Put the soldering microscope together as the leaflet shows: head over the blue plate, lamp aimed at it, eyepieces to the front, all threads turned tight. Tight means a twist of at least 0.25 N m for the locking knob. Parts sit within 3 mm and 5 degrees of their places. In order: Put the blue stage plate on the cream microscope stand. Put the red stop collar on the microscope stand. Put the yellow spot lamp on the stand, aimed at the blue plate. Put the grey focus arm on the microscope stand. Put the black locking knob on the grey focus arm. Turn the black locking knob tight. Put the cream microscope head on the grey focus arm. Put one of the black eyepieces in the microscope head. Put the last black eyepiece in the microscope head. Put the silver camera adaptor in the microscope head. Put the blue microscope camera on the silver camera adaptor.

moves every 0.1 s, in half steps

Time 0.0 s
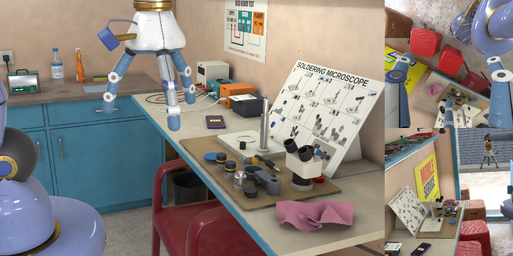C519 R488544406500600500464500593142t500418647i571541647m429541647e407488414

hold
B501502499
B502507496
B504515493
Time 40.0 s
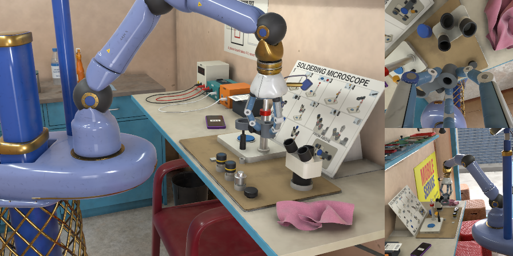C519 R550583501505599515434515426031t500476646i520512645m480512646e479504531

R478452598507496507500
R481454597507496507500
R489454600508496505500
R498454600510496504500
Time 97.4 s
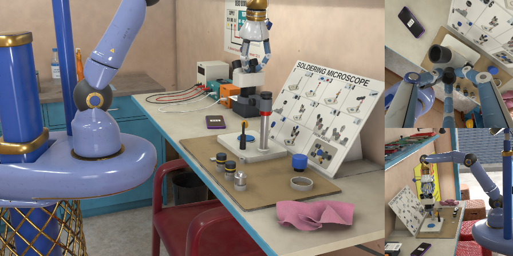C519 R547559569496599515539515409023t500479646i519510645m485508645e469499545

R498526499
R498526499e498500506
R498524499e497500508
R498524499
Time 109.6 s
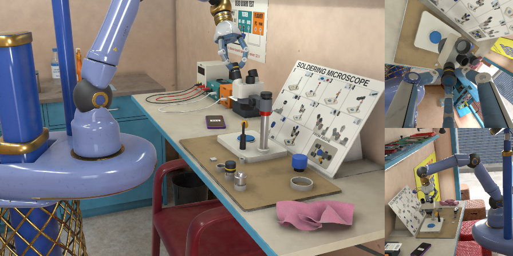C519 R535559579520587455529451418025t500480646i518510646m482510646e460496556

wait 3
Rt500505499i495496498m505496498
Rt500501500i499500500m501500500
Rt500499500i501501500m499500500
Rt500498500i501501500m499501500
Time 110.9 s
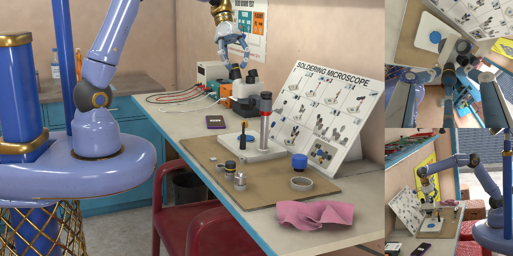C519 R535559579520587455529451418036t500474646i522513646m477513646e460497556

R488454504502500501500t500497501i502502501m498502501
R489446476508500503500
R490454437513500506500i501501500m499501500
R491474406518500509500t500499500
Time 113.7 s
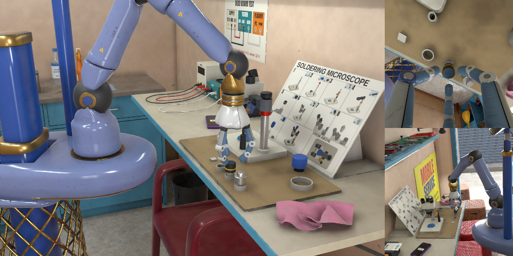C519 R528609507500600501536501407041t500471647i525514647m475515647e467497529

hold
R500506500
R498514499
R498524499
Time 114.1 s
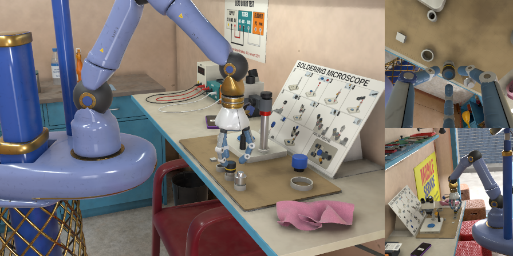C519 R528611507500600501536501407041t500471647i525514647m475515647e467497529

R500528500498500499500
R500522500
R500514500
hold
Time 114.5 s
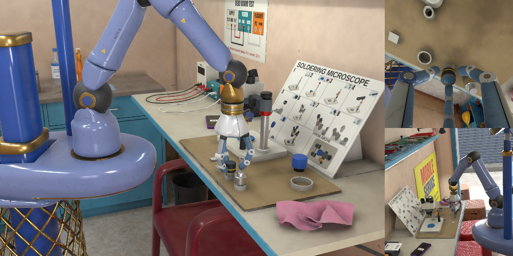C519 R528615507500600500536500407041t500471647i525514647m475515647e470498529

R500502500
Rt500503500i498498500m502498500
Rt500508500i493496500m507496500
Rt500507500i495497500m505497500
Rt500504499i494497498m506497498
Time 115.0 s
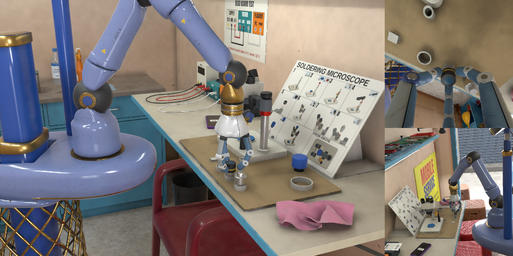C519 R528615507500600500536500407030t500477647i520512647m480512647e470498529

Rt500502500i498499500m502499500
Rt500500501i496498500m500500501
Rt500503499i497498499m503498499
Rt500507497i492496496m509494496
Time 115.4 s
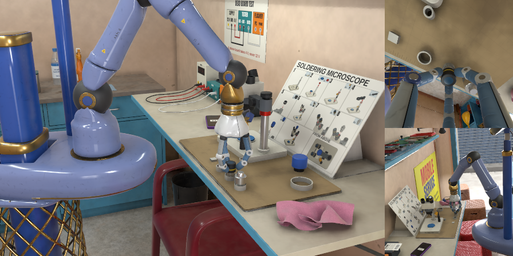C519 R528615507500600500536500407028t500478647i518510647m480511647e470498529

Rt500508496i492496496m510494495
hold
hold
R500476500
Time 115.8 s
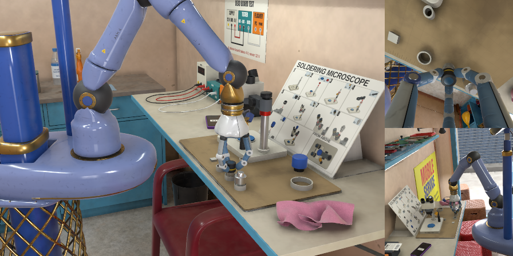C519 R528615507500600500536500407025t500479646i517510646m482511646e470498529

R500450500
R497422501
R500404500
R500392500t500508497i491494496m511493495
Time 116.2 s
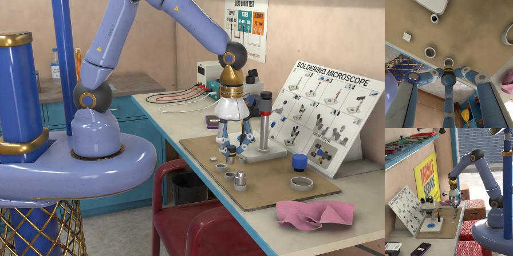C519 R527600507501600500536500407025t500479646i517510646m482511646e462494530

R500388500i490494495m512492494
R500388500t500509496i489493494m513492493
R500388500i489494494
R500386500
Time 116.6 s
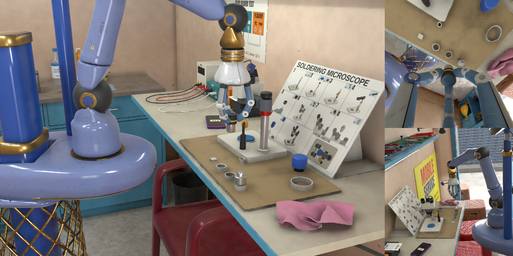C519 R527577507501600500536500407024t500479646i517509646m482510646e452491530

R501386503m512492494
R505390515497500501500
R509400534496500500500
R516422565490498496500
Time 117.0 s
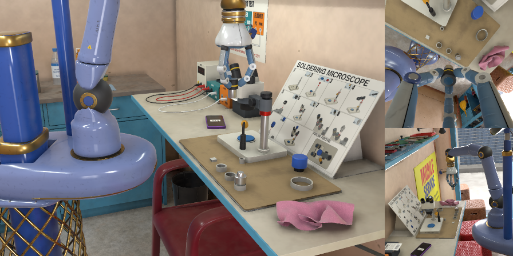C519 R528554510501600498536498407024t500479646i517509645m482510646e448490531

R520446588486498496500
R525472606483498494500
R526488612481498493500
R526496612481498493500
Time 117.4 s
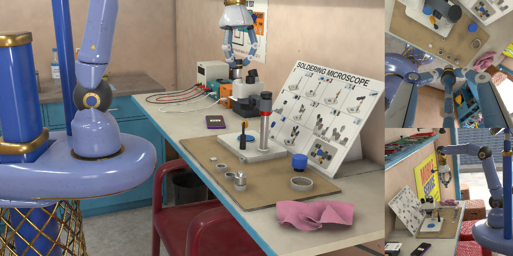C519 R533547530506599486537485408024t500479646i517509645m482510646e448490536

R526498612481498493500
R525498613483498494500
R525498613482498491500
R525500610482498491500
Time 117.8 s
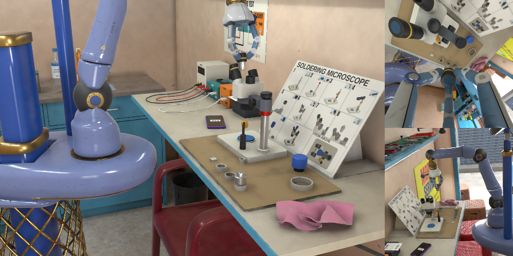C519 R538546554511596473537471412024t500479646i517509645m482510646e455492543

R526502612482496491500
R526502612481496493500
R525504610481498493500
R523510605483498494500t500510496i489496495m511491494
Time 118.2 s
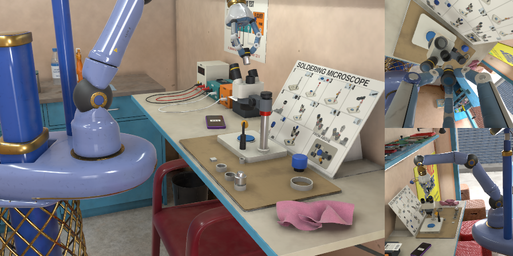C519 R543547576516590461537457417024t500479646i517509645m482510646e465499557

R523518591485498493500
R518528554489498495500
R511532519
R506522499
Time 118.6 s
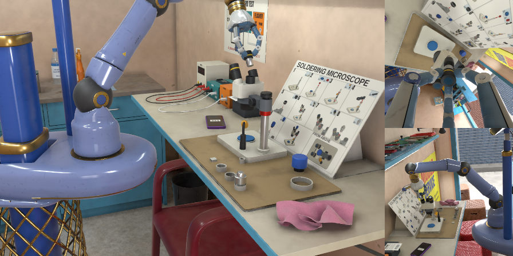C519 R547552589519586454536450422025t500479646i517510645m482510646e472507567

R502508497
hold
hold
R502502497
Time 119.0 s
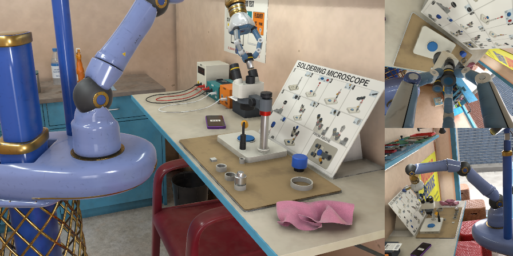C519 R547553589520586454536450421025t500479646i517510645m482510646e472507567

R503504495502500501500i490494496
R503508492
R503510492
R503514492
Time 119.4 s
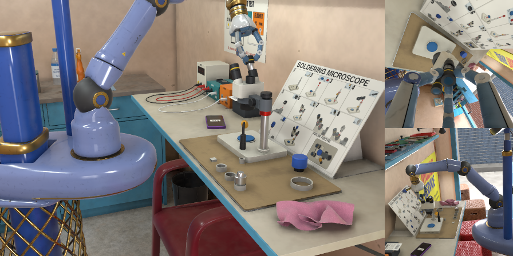C519 R548555587519587454536450421025t500479646i517510646m482510646e472507566

R503516492
R504518490
R504516490
R503514492
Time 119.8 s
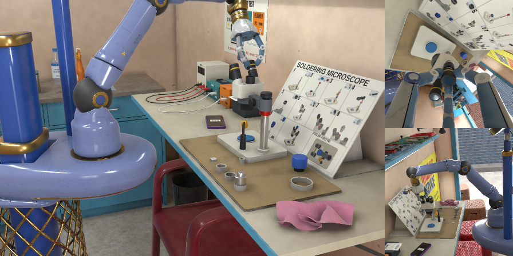C519 R549559586519587454536450421025t500479646i517510646m482510646e472506565

R502510494
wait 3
Rt500505498i495497498m506496497
R500500500t500501500i499500500m501500500
Rt500499500i501500500m499500500
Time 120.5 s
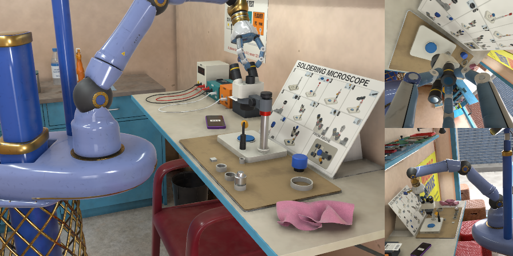C519 R549560585519587454536450421026t500479646i517510646m481511646e472506565

Rt500498500i501501500m499500500
Rt500498500i502501500m498500500
Rt500497500i502501500m498501500
Rt500496500i505503500m496502500
hold
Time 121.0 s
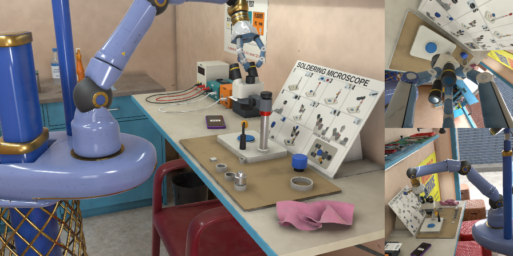C519 R549560585519587454536451421033t500474646i520512646m478512646e472506565

Rt500498500m498502500
Rt500499500i502501500
R497488505
R491470513
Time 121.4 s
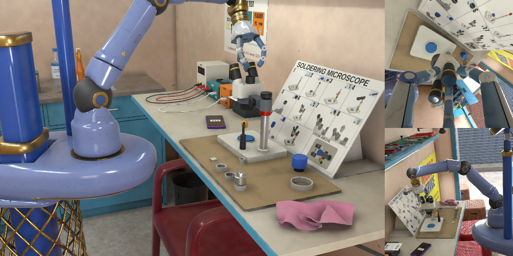C519 R549559585519587454536451421039t500472647i524514646m476514647e472506565

R488454504504500500500t500498500i502501500m498501500
R486446477506500502500
R484454440510500504500t500498500
R483474408513502506500
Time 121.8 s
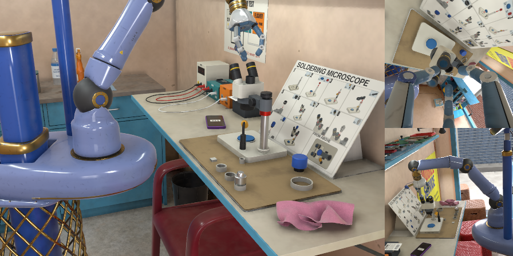C519 R547549581519589458537454419043t500471647i526515646m475515647e468502561

R482490391516502508500
R483498385517502506500
R483498385517502506500
R482498387516502508500
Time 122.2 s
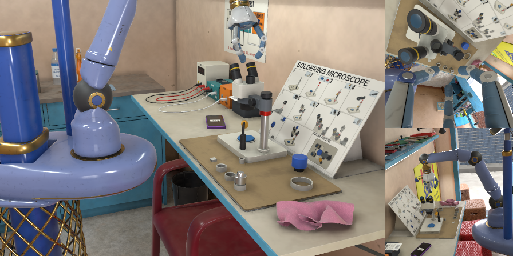C519 R543548558514594469538466414043t500470647i526515646m474515647e459494546

R484498388516502508500
R485500386515504507500
R483500385515504507500
R483498385516502508500
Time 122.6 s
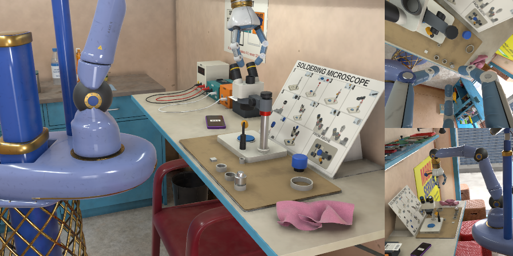C519 R539549535509597479538478410044t500470647i526515646m474515647e453491538

R483498385517502506500
R484500388516502505500
R484504388515502507500
R484510388515502507500
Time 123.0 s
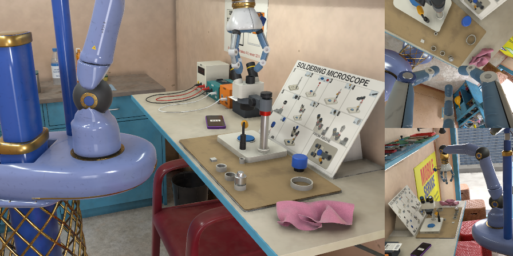C519 R536549511504600491537490408044t500470647i526515646m474515647e453491532

R486532399515502507500
R488562419510502506500
R492588445507502504500
R495602471
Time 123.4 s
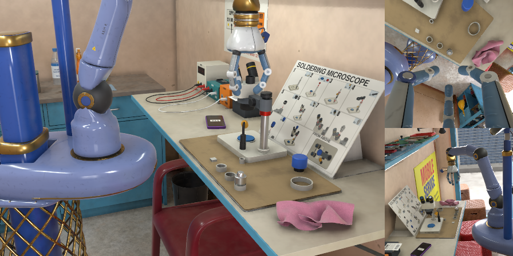C519 R533560494499600500536500407044t500470647i526515646m474515647e459493526

R498610489
R500612500
R502612501
R500612500
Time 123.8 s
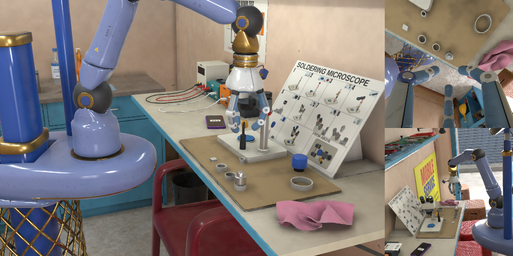C519 R533584493499600500536501407044t500470647i526515646m474515647e463495525

R499608502
R501600503
R499582502
R500558500
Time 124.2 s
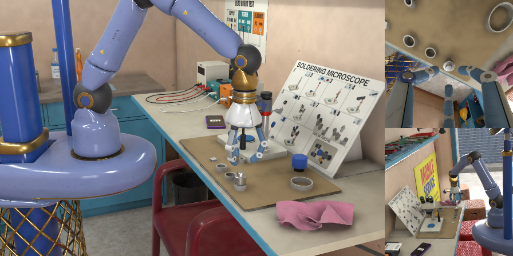C519 R533605493499600500536501407044t500470647i526515646m474515647e471499523

R500532500
hold
hold
hold
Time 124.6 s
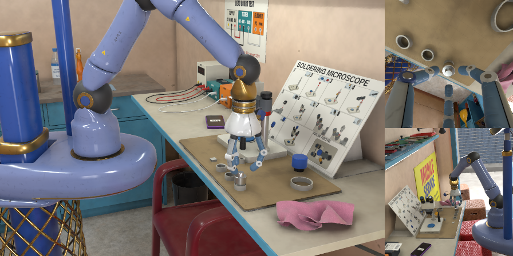C519 R533609493500600500536500407044t500470647i526515646m474515647e473500523

hold
R500508500
R500516500
R500522500
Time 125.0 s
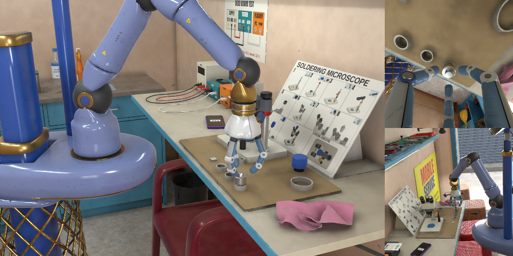C519 R533611493500600500536500407044t500470647i526515646m474515647e474501523

R500522500
R498524499
R498524499
R500520500
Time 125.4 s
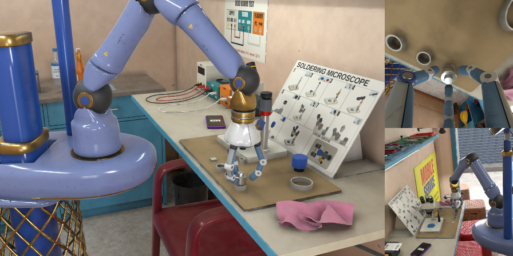C519 R533616493500600500536500407044t500470647i526515646m474515647e476503522

R500512500
R500506500
hold
hold
Rt500503500i498499500m503499500
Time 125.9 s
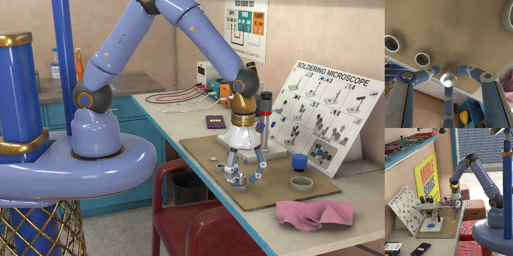C519 R533618493500600500536500407044t500470647i526515646m474515647e477503522

Rt500508500i493496500m507496500
Rt500509500i492496500m508496500
Rt500504499i495497498m505497498
Rt500507497i491495496m510494496
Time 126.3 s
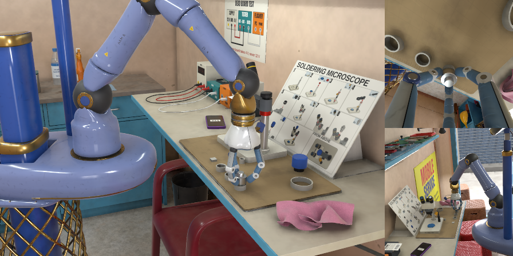C519 R533617493500600500536500407029t500477647i519511646m480512647e477503522

Rt500509496i489494495m512493494
Ri490495496m511493495
hold
Rt500506498i493496498m508495497
hold
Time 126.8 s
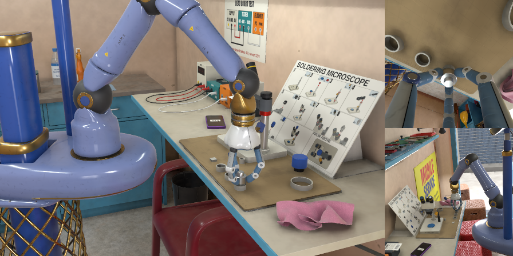C519 R533618493500600500536500407027t500478646i518511646m481511646e477503522

Ri493496497
R500496500
R500476500
R500452500
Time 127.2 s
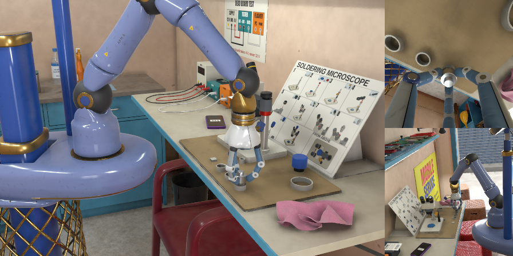C519 R533616493500600500536500407027t500478646i518510646m481511646e476503522

R500424500
R499406502
R502396511t500508497i492495496m509493495
R504396527i490494496m510492495
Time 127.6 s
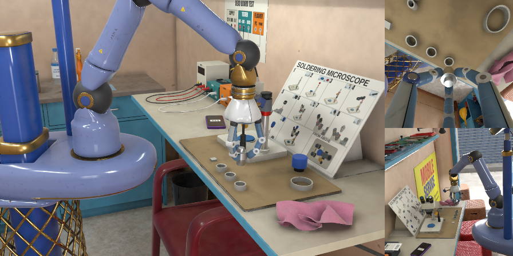C519 R533598494500600500536500407027t500478646i518510646m481511646e467497525

R510406551502498501500t500510496i489494495m512492494
R513420572
R517436589500498500500i490494495
R519448597499498502500
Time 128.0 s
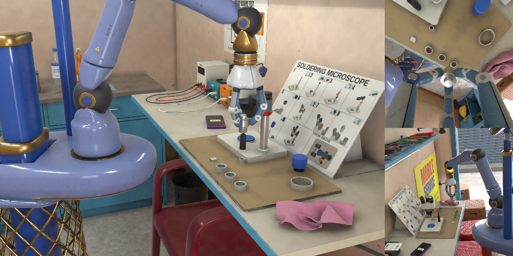C519 R536581507500600500537500407027t500478646i518510646m481510646e460494530

R519452600502498501500
R521454601502498501500
R518456602502496501500
R518456602
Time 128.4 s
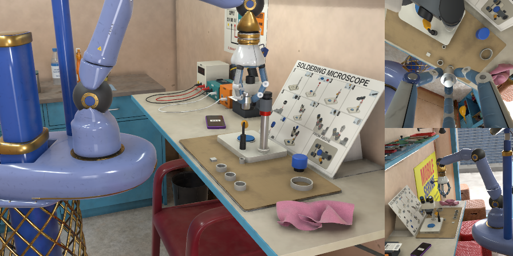C519 R540571528500600500539500408027t500478646i518510646m481510646e459493535

R518456602
R520454603502498501500
R520454603
R519456600501498498500
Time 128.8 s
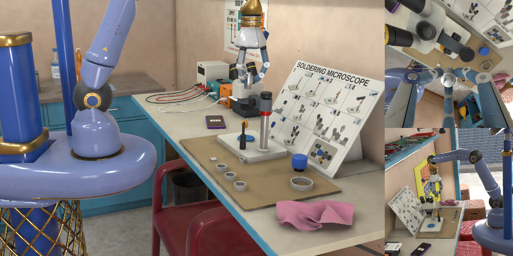C519 R543561550499600500540501408027t500478646i518510646m481510646e463495540

R519460597501496498500
R517466592
R514486568
R508504540
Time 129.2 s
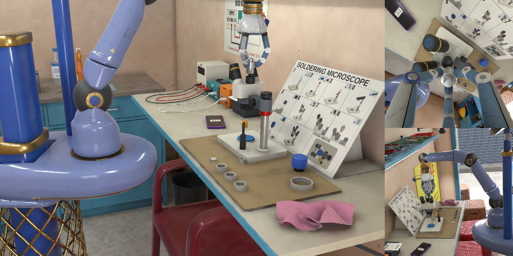C519 R547555568500600500542500409027t500478646i518510646m481510646e468498546

R502508515
hold
hold
hold
R501502498
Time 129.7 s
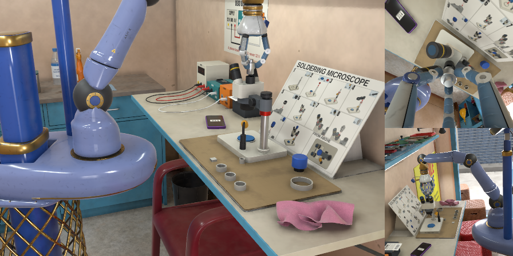C519 R547556570500600501542501409027t500478646i518510646m481510646e469499547

R501504498502500501500
R500508500
R500514500
R500520500
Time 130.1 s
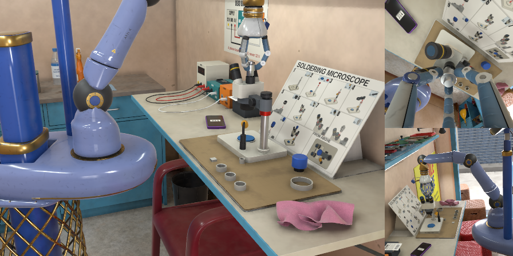C519 R547558570499600502542502409027t500478646i518510646m481510646e469499547

R500522500
R500520500i491493495m511491494
R500512500
R498506499
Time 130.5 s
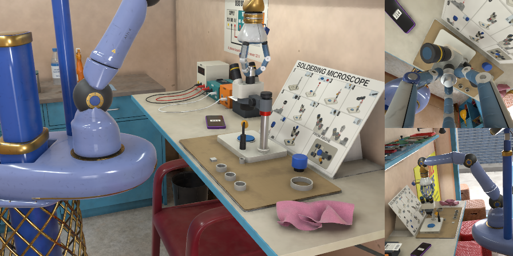C519 R547562570499600502542502409027t500478646i518510645m481510646e469499547

R499502502
hold
hold
Rt500508497i493495497m508493496
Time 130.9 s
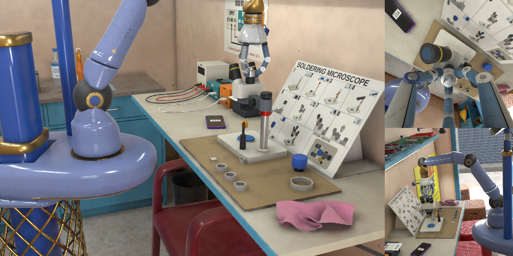C519 R547562570499600502542502409027t500478646i518510645m481510646e469499547

Rt500503499i497498499m503498499
Rt500499500i501500500m499500500
Rt500499500i501500500m499500500
R500500500t500498500i502500500m499500500
Rt500497500i502501500m498501500
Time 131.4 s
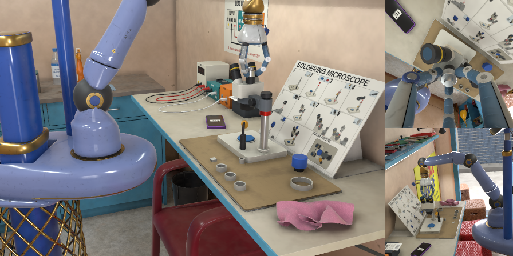C519 R547562570499600502542502409031t500477646i520511646m479512646e469499547

Rt500495500i504502500m496502500
Ri504503500m495503500
Rt500497500i504502500m497502500
hold
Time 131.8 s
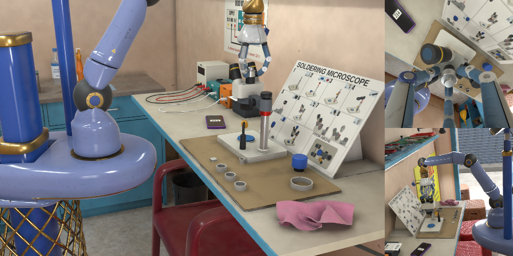C519 R547562570499600502542502409041t500472646i524514646m475514647e469499547

R500496500
R498478499i501501500
R498456496t500497500i503502500m497502500
R490448482505498503500t500493500i506504500m494504500
